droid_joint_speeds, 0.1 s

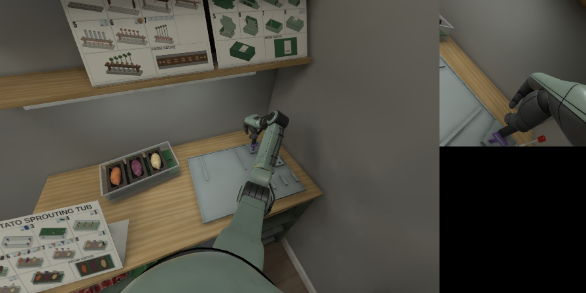R joints 39 47 65 34 -76 -52, 753 -375 172, 22 -6 -97, 95 24 20, 4, tips 19 39 149, 21 73 150, 8 52 90, -13 49 80. Torso joints 676. Base. Camera 108 -22 798, 68 -19 -71, -27 -96 0

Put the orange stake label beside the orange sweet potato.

[0.22, 0.15, -0.39, -0.15, 0.48, 0.30, 0.96, 0.000, 0.000, 0.000, 0.000, 0.000, 0.000, 0.000, 0.000, 0.000, 0.000, 0.000, 0.000, 0.000, 0.000, 0.000, 0.00]
